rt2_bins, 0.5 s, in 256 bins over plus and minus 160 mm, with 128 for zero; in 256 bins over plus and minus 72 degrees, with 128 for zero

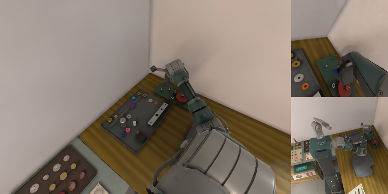R 437 -596 123, 0 -1 -100, 58 -81 1, 10, tips 14 33 124, 24 58 125, 6 57 125, -10 43 56, -22 42 51. Base. Head -46 48. Camera 107 -63 683, 47 -48 -75, -72 -70 0

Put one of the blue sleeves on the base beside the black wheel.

0 127 99 111 128 128 130 255 128 127 129 128 128 128 128 128 129 128 128 128 128 128 128 128 128 128 128 128
